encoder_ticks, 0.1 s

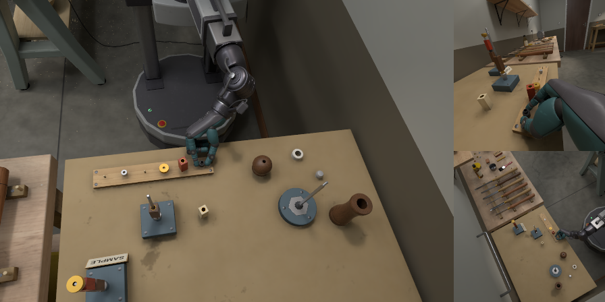R joints -5 88 58 -54 -60 133, 734 -74 909, 74 -6 -67, -8 -100 0, 0, tips 15 35 122, 16 64 122, 7 36 87, -8 31 78, -18 32 70. Torso joints 555. Base. Camera 1041 -157 1616, -41 20 -89, 22 97 11
1988,3044,58,1439,1367,3567,0,15,35,122,16,64,122,7,36,87,-8,31,78,-18,32,70,555,0,0,2048

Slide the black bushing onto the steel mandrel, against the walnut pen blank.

1987,3044,58,1439,1367,3567,0,16,42,119,17,56,121,7,35,83,-8,30,74,-16,31,66,555,0,0,2048
